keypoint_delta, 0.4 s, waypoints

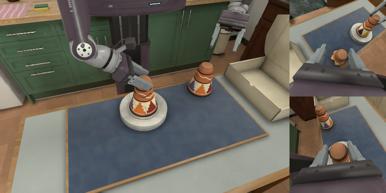R 7 378 441, 75 64 16, 19 2 -98, 59. L 297 327 574, -33 70 -64, -89 -1 45, 70. Camera 561, 1 72 69, 100 -1 0

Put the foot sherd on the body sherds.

R500504500497500522504501478 L500500500
